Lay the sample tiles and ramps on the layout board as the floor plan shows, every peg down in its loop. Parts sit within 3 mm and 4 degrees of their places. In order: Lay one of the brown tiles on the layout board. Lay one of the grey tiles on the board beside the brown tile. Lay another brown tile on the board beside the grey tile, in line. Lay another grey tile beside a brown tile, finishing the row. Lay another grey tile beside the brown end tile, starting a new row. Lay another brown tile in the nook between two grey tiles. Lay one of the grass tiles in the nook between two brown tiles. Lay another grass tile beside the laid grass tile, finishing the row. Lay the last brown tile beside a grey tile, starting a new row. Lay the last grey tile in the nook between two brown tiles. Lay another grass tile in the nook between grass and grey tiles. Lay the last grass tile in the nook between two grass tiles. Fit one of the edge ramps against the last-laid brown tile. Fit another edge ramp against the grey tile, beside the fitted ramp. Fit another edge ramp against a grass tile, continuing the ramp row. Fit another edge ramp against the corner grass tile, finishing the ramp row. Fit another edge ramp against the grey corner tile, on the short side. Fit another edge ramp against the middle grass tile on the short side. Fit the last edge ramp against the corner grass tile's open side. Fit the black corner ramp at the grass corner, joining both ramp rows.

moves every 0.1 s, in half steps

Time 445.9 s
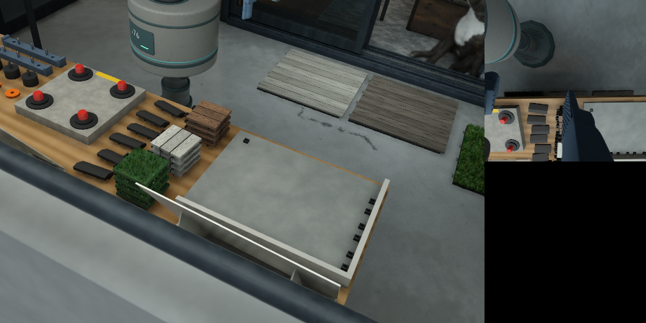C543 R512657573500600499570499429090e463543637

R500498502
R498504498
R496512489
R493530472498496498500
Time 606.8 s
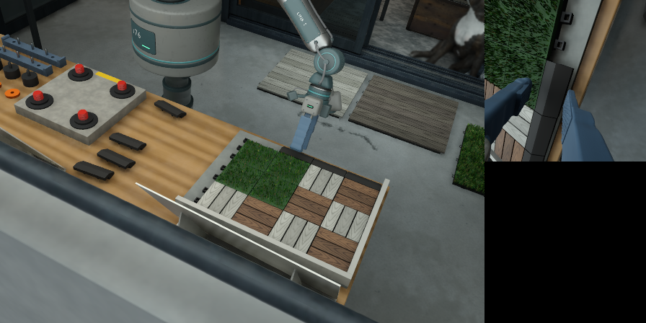C543 R558720503481590461542543580053e513616590

R457462520
R430474535504502499500
R409484547509504496500
R400490551511506494500
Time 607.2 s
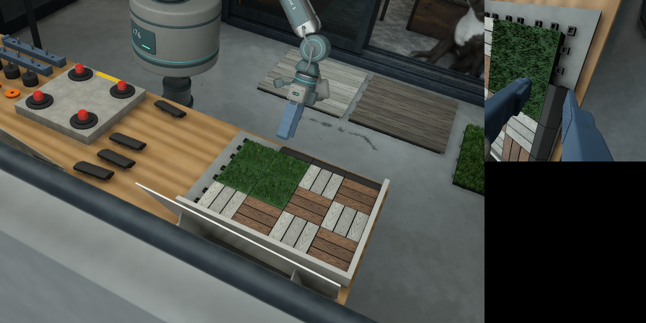C543 R545714509482591464543541581053e507600591

R398496553513506495500
R398498553516506493500
R398498553516506493500
R395498554516508493500
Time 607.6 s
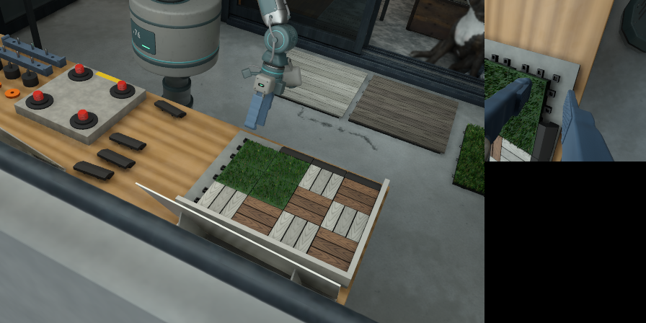C543 R524714520486595473548530582053e495585592

R397498555516508493500
R398498553516506493500
R400496553516506493500
R400496553514506493500
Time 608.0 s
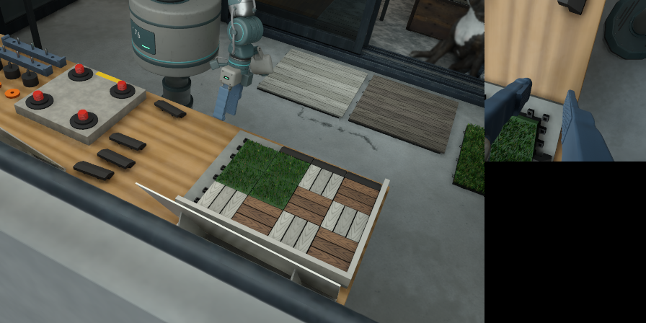C543 R505714530490598483553520583053e482576592

R400496553514506493500
R397498555514508493500
R398498553514508493500
R400498553514506493500
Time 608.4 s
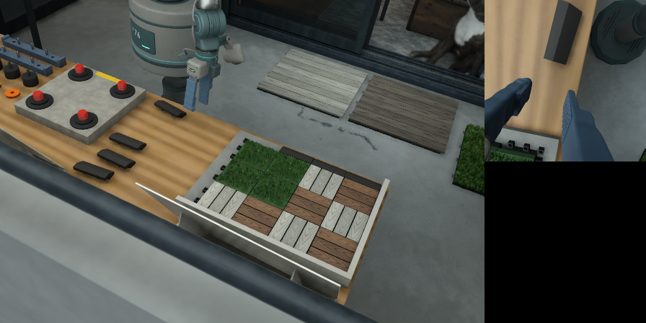C543 R481714542497600493558507581053e468569593

R406498550511504494500
R416498544509504498500
R440504533504502499500
R465510520
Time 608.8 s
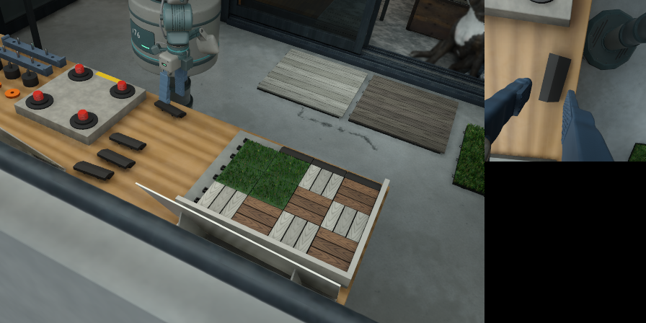C543 R464715551500600499560500580053e457566593

R486508509
hold
hold
R500514502
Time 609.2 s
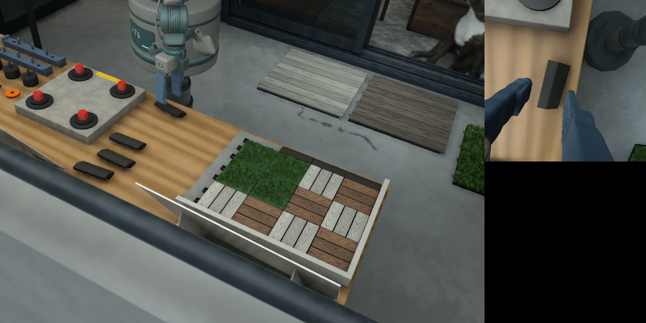C543 R462716552500600500560500580053e456567593

R500530502
R500546502502500500500
R500548502
R500536502
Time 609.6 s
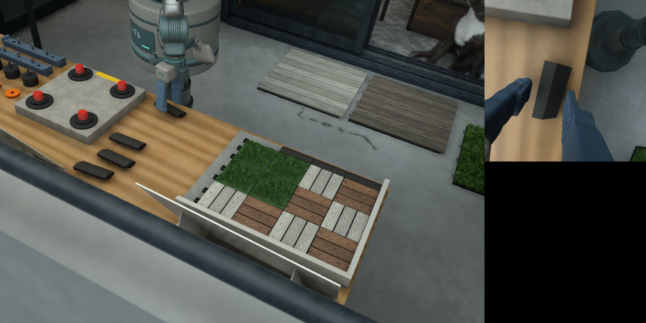C543 R462725551500600501560499580053e457573586

R500518502
R500506502
hold
R500498502
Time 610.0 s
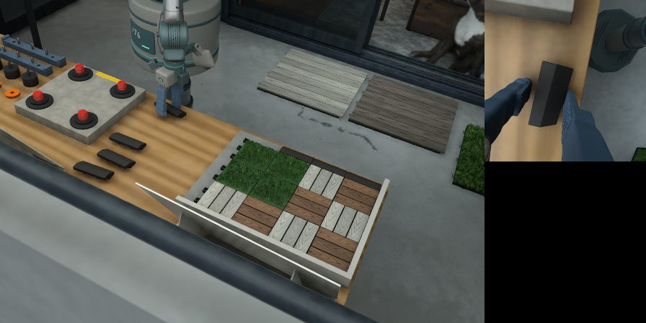C543 R462728551500600501560500580053e457576585

R500496502500500500460
R500496502500500500460
R500498502498500500460
R499498504498500500460
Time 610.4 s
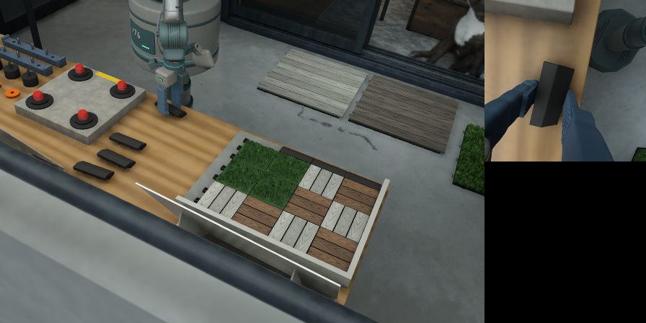C543 R461728551500600500560500580042e457575585

R499498504500500500490
R500498502500500500490
R502498502500500500490
R502498502
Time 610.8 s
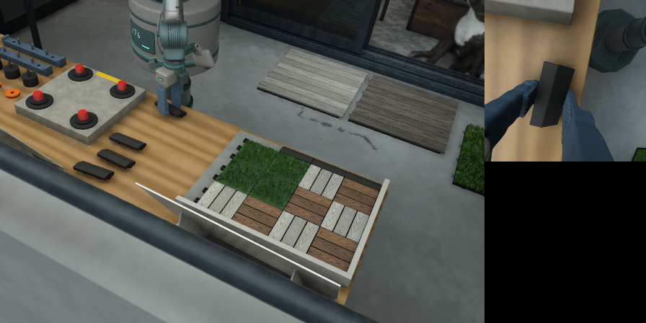C543 R461728551500600500560500580042e457575585

hold
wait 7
R502484502
R506470499
R528456491498500502500
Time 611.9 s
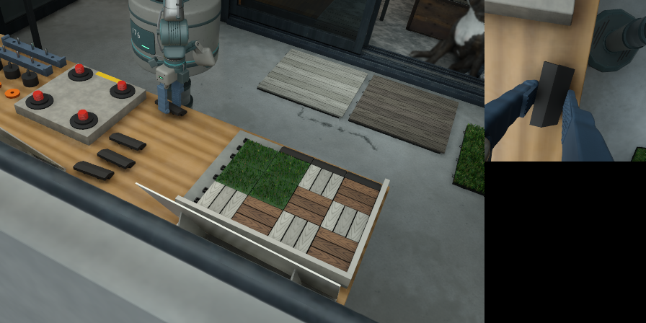C543 R462726551500600500560500580042e457573586

R555452482495498503500
R584462470493496507500
R599478463488494510500
R608490461484492511500
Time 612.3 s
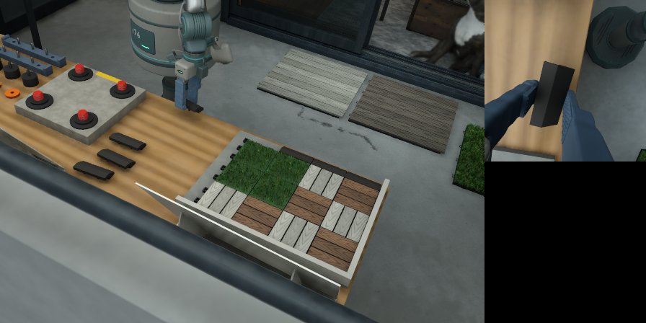C543 R478718545495600495558507581042e468571591

R608494461482492511500
R608496462482494509500
R608498461482494509500
R608498459482492509500
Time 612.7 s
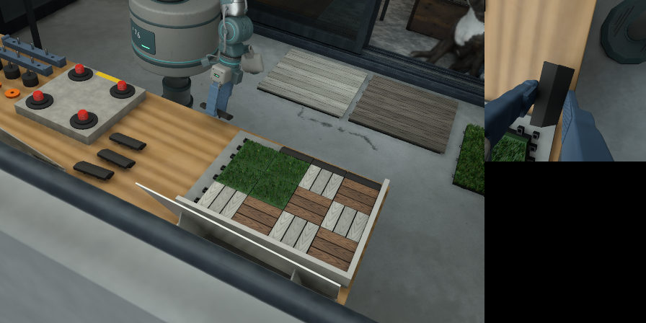C543 R500718536488598482553522582042e484576593

R608498461482492509500
R608498461480492508500
R606496460480492510500
R601496463482492509500
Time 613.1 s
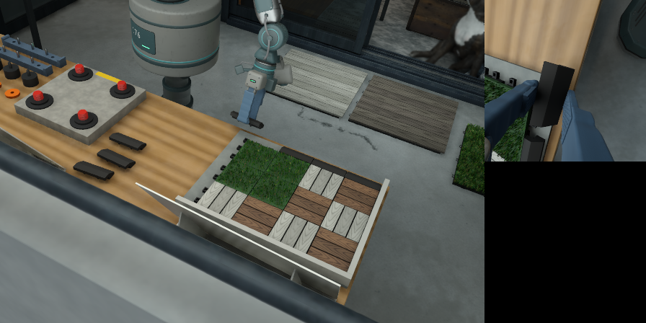C543 R523718527482593469546536581042e498585595

R594498468487494505500
R568502477
R539508488496498499500
R513506495
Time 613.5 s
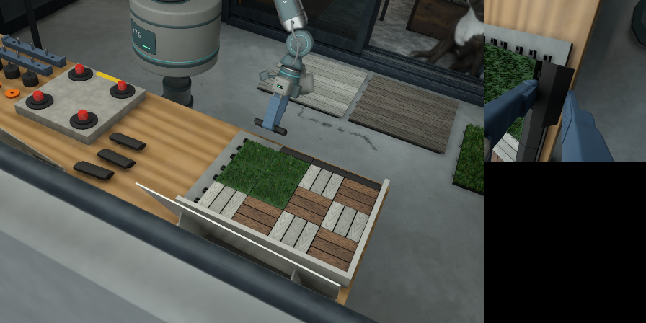C543 R538719521480591463543542580042e507593595

hold
hold
hold
R493498494
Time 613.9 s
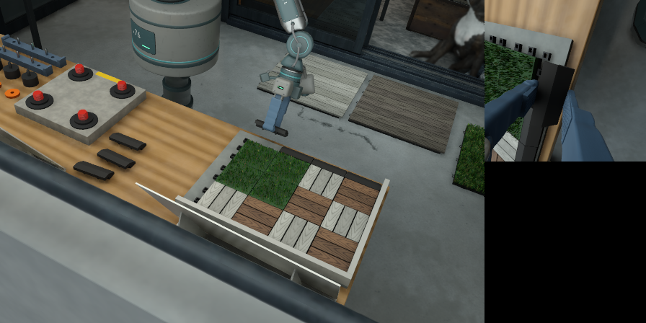C543 R539719521480591463543542580042e507594595

R487502483
R483510472
R484516468500500500500
R491518476
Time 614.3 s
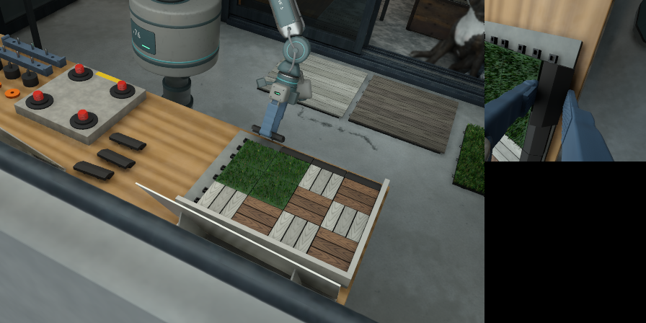C543 R536721515480591463543542580042e505597592

R496512487
R498506498
R500504500500500500511
hold
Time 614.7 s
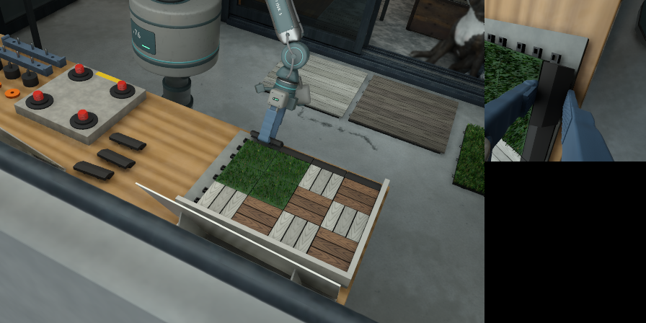C543 R535724513480591463543542580044e505600590

R500500502
hold
hold
hold
R501484504
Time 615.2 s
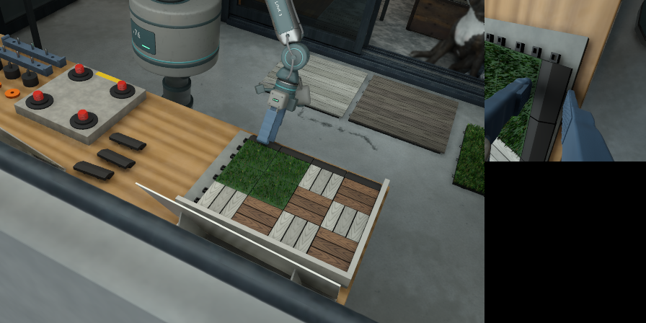C543 R535724513480591463543542580053e505600590

R501466506
R499440504
R490424500
R461420492502500498500
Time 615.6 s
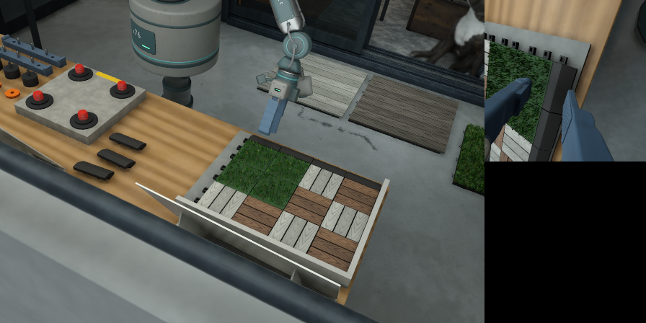C543 R535714513480591463543542580053e503593593

R432430484
R409446478507498497500
R399462476509498496500
R395474475509498496500
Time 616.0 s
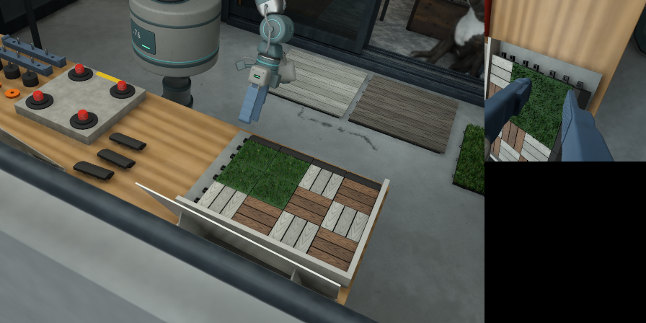C543 R517703509483593467543537582053e490581592

R395480475509498496500
R395484475511498496500
R393486474511500496500
R393490474509500496500
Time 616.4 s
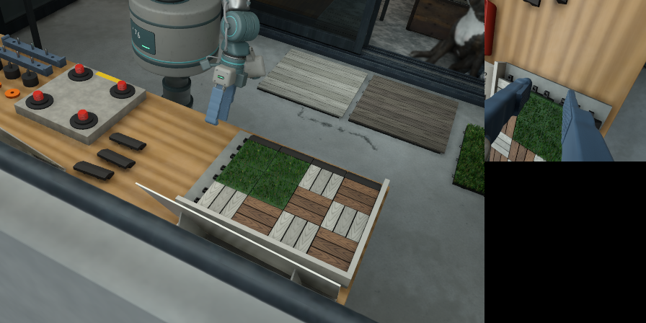C543 R495700503487596474543529586053e476577588

R393492476509498496500
R393492476509498496500
R393492474509498496500
R393492474509498498500
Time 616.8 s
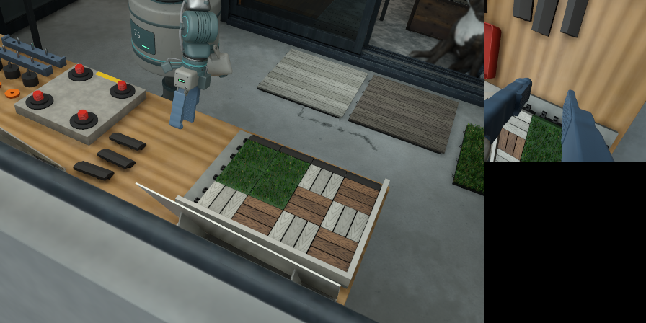C543 R472698498491598480542522588053e463577584

R393492476511498498500
R393492476511498496500
R393494474509498496500
R393496474509498496500
